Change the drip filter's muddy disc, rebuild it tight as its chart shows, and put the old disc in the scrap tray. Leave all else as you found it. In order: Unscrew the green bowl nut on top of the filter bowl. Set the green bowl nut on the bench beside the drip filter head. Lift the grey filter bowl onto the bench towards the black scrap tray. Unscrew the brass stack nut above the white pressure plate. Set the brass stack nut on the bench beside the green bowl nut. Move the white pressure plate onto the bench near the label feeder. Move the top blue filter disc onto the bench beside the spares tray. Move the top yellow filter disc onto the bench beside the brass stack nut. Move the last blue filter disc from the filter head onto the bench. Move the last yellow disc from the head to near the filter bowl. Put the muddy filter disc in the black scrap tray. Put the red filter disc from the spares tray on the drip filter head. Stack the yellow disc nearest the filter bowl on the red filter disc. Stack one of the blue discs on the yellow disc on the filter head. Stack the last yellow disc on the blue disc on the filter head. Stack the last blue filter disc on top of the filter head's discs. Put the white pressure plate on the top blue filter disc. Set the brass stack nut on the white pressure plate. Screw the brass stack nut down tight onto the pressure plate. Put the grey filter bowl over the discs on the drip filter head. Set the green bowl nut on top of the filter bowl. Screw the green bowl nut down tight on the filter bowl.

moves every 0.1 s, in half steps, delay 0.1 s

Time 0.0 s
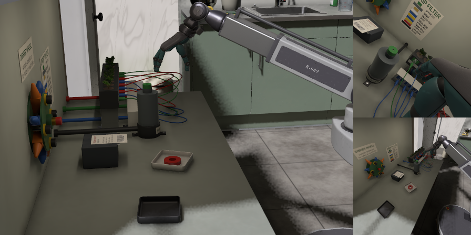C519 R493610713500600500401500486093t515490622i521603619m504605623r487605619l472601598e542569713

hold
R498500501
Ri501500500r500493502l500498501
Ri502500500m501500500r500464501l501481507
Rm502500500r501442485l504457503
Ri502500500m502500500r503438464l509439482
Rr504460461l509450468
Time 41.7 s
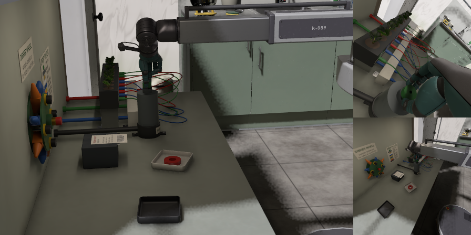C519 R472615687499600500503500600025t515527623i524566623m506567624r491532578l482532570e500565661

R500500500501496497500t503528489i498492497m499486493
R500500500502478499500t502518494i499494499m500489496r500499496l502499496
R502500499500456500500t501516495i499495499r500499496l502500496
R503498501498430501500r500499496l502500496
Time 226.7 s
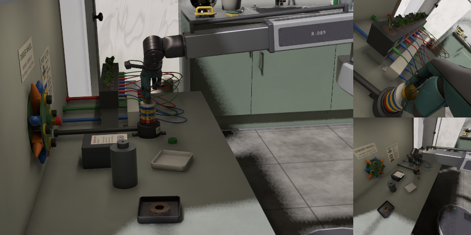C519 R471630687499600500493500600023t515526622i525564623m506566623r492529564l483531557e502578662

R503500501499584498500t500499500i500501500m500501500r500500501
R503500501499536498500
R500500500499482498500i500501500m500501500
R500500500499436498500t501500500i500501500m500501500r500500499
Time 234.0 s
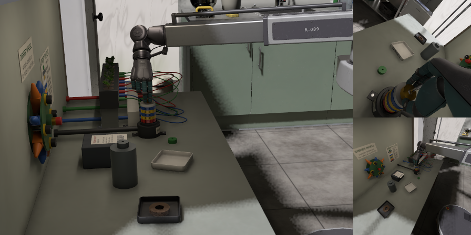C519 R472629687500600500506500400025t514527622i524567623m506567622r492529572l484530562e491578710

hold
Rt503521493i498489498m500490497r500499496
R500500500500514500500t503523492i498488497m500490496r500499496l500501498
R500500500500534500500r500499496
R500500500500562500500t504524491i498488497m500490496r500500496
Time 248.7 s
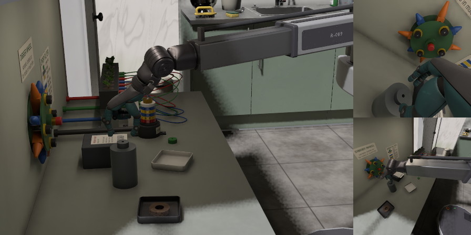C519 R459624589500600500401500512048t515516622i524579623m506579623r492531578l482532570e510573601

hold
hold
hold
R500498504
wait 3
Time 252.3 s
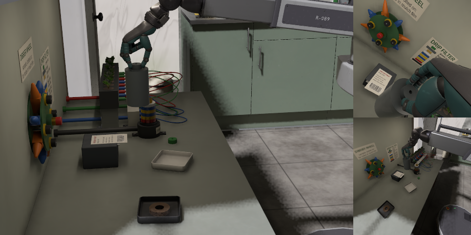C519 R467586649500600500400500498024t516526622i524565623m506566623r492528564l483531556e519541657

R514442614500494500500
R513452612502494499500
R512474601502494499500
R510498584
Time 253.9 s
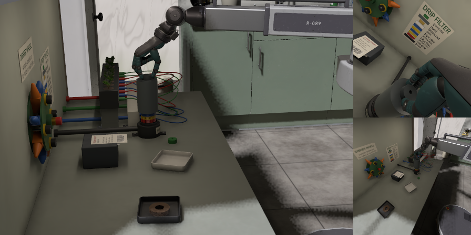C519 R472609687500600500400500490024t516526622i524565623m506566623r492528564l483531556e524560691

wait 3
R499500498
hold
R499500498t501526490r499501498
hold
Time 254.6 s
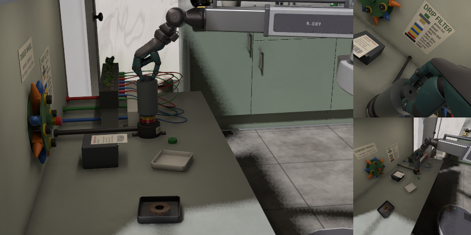C519 R472610687500600500400500490024t516526622i524565623m506566623r492528564l483531556e524561690

hold
hold
R500502500
R500504500
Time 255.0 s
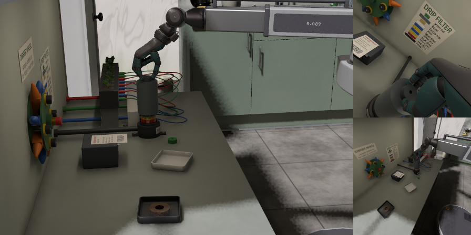C519 R472610687500600500400500490024t515526622i524565623m506566623r492529564l483531556e524561690

R500508500
R498512501
R498514501
R500514500
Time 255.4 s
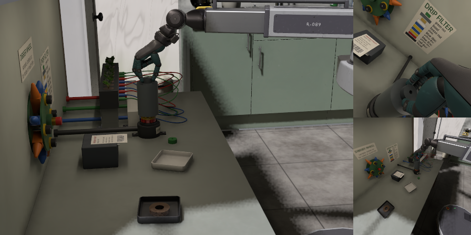C519 R472612687500600500400500490024t515526622i524565623m506566623r492529564l483531556e524562690

R500516500
R499518498
R498520501
R498518501
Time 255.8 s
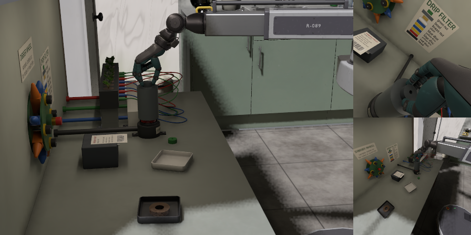C519 R472615687500600500400500490024t515526622i524565623m506566623r492529564l483531556e524565690

R500514500
R500512500
R500510500
R498508501t502520493i498490498m500489496r500500499
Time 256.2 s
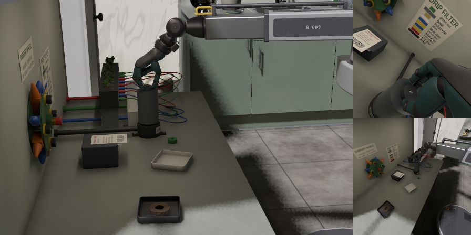C519 R472619687500600500400500490024t515526622i524565623m506566623r492529564l483531556e524568690

Rt501507498i499497499m500496499
R500502500t500499500i500501500m500501500r499500500
Rr499500500
Rm500501500r500500499
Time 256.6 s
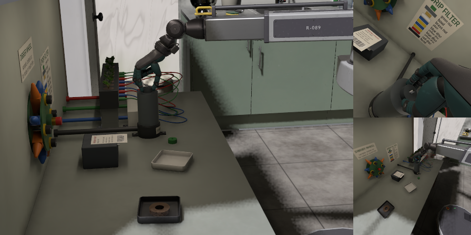C519 R472620687500600500400500490026t515525622i524566623m506567623r492528564l483531556e524569690

R498500501t500500499i500501500r500500499
Rt500498500i500503500m500503500
Rt500494500i500507500m500508499r500500503l500499503
Rt500491500i500510500m500510499r500499505l500500508
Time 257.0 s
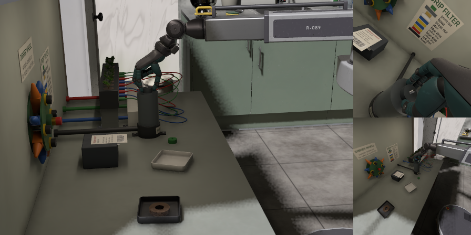C519 R472620687500600500400500490030t515523621i524568623m506569623r492528564l483531556e524569690

Rt500493500i499509500m500508500r500502509l500500507
Rr500501506l500502510
R500494500t500500501m500501500r500501504
R500480500t500501500r499501503
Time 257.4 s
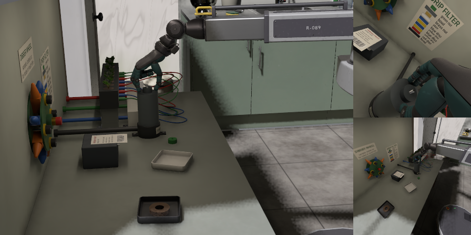C519 R472620687500600500400500490048t515516622i524578623m506579623r492529573l483531565e524569690

R500462500499498498500r499501503
R499450498499496498500l500501502
R505450493500490500500r500501502l500501502
R518466482500480500500l500501502
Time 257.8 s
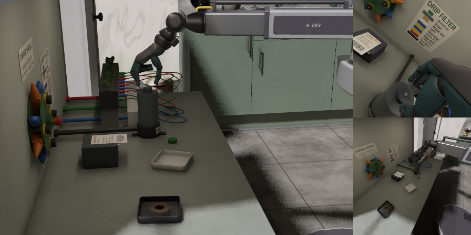C519 R472612686500600500401500489047t515517622i523579623m506579623r491530577l482532568e523563690

R532486471500470500500
R545506460500462500500
R554524451500454500500
R557542448499450498500
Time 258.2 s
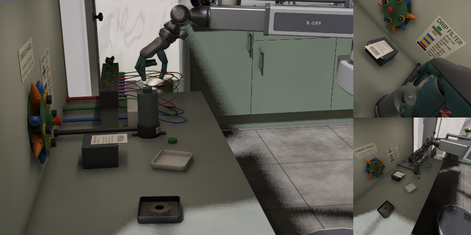C519 R480609679500600501407500464047t515517622i523579623m506579623r491531578l482533570e530561689

R552566452499450498500
R543594461497454499500
R532612471497464499500
R520616481499476498500
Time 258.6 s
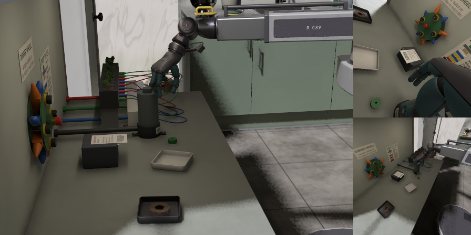C519 R490622670500600500423500437047t515517622i523579623m506579623r491531578l482533570e534571688

R510608488500486500500
R506592495500492500500
R504572498
R500552500
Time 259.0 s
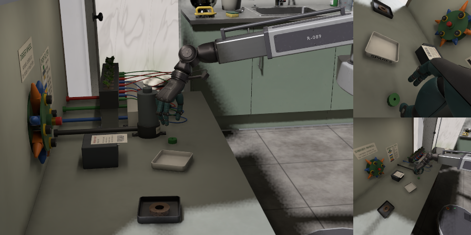C519 R493645667500600500432500427047t515517622i523579623m506579623r491531578l482533570e534591687

R500534500
hold
hold
hold
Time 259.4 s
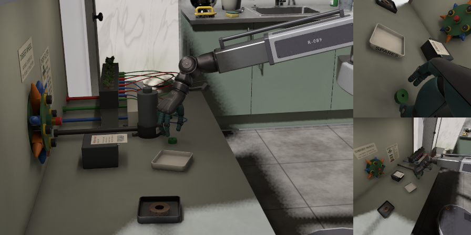C519 R493653667500600500432500427047t515517622i523579623m506579623r491531578l482533570e534597687

R500512500
R500526500
R498530501
R498528501t500501500i500498500m500499500
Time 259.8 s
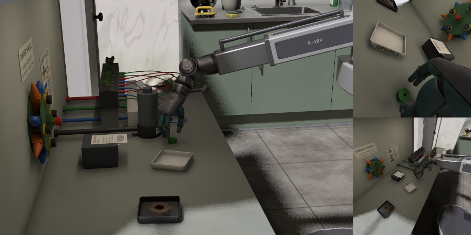C519 R494656667500600500432500427047t515517622i523579623m506579623r491531578l482533570e534600687

R500524500t500504500i500495500m500495500
R500518500t500507500i500492500m500492500
Rt500510500i500490500m500490500
R498502501t500510500i500489500m500489500
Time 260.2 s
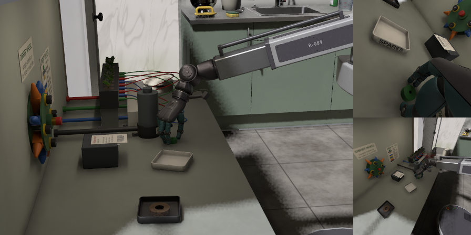C519 R494661667500600500432500427039t515520622i523574623m506574623r491531578l482533570e533604687

Rt500510500i500493500m500493500
Rt500505500i500495500m500498500
Rt501504498m500498499
Rt502514495i499492498m499492497r500499496l501499498
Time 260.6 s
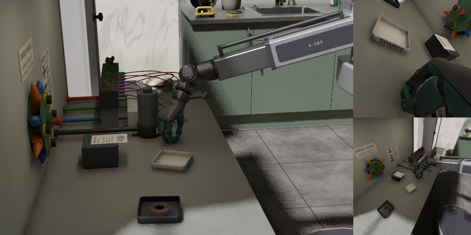C519 R494661667500600500432500427025t515526623i524566623m506567623r491531578l482533570e533604687

R498500501t503524491i498487497m499487495l501499496
R498486501t503526490i498486496m499487495r500499496l502499496
R500468500t503526490i498485496m500486494r500499496l502500496
R508450503r500499496l502500496
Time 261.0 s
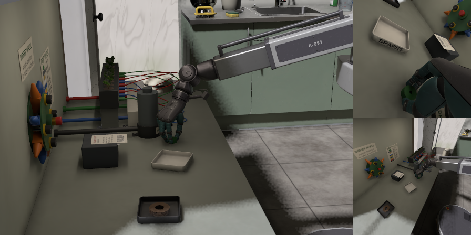C519 R493659667500600500432500427022t515528621i524564623m506566623r492530575l483531566e533601687

R517438507r500499496l501499496
R530422516500498500500r500499496l500499496
R541412524500496500500r500499496l500499496
R538412528499496498500
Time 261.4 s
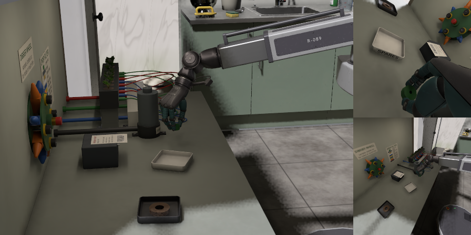C519 R497647669500600500432500427022t515527622i524564623m507566622r492529571l484531561e538591689

R526418530499496498500r500499496l501500497
R508436525
R494454519500498500500r500500496l500501499
R484464517500498500500
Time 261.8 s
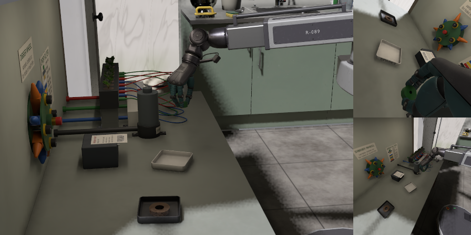C519 R503629674500600500434500425022t515527622i524564623m507566622r492528567l484530557e543577693

R478466515499498498500
R463458520499498498500
R445450525500496500500r500501497
R425446528500496500500
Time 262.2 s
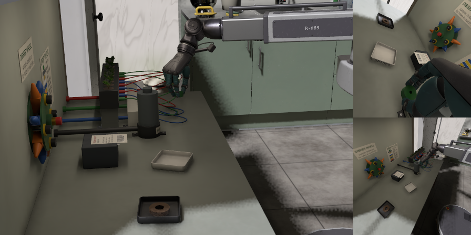C519 R498621678500600500435500424022t515527622i524564623m507566622r492528565l483531557e538570697

R410446531500496500500
R409456529
R423472525500498500500
R445494516
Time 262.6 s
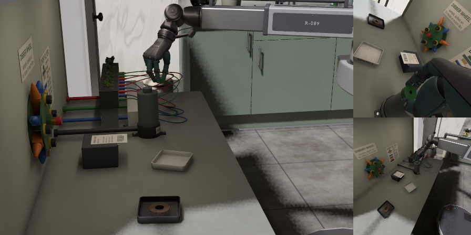C519 R481609684500600500437500422022t515527622i524564623m507566622r492529564l483531556e519560703

R467512510
R482522504
R494522501
R500514500
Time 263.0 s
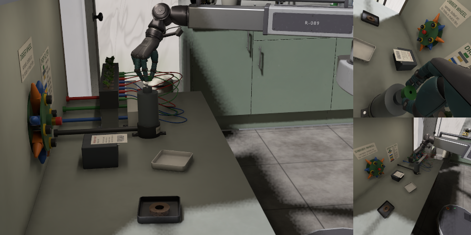C519 R472611687501600500438500422022t515527622i524564623m507566622r492529564l483531556e511561706

hold
hold
hold
R499502498
R499504498
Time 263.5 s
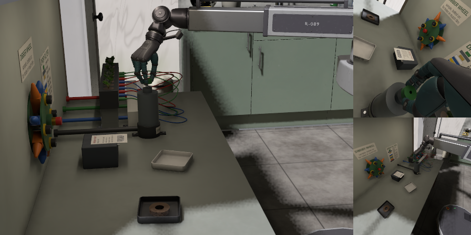C519 R472612687500600500438500422022t515527622i524564623m507566622r492529564l483531556e511563706

R497504499
R496506500
R496508500
R497508499
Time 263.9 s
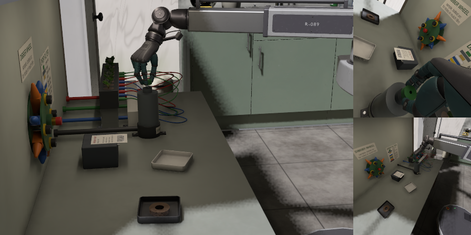C519 R472614687500600500438500422022t515527622i524564623m507566622r492529564l483531556e510564706

R500508500
R500510500
R500508500
R500504500500498500500
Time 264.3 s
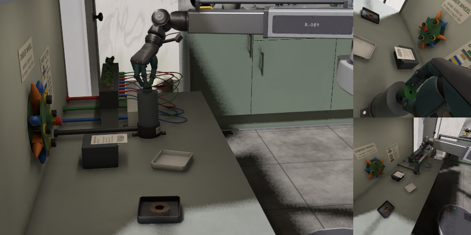C519 R472615686500600500438500422022t515527622i524564623m507566622r492529564l483531556e510565706

hold
hold
R500502500500520500500
R500502500500544500500
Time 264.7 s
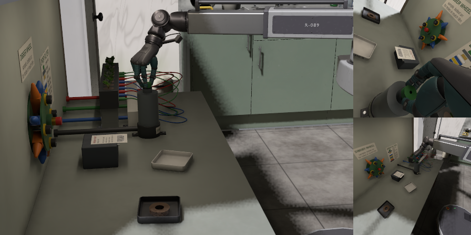C519 R472616686500600500438500421022t515527622i524564623m507565622r492529564l483531556e510566706

R500502500502568499500
R498502501502586499500
R498502501501596502500
R498502501501600502500
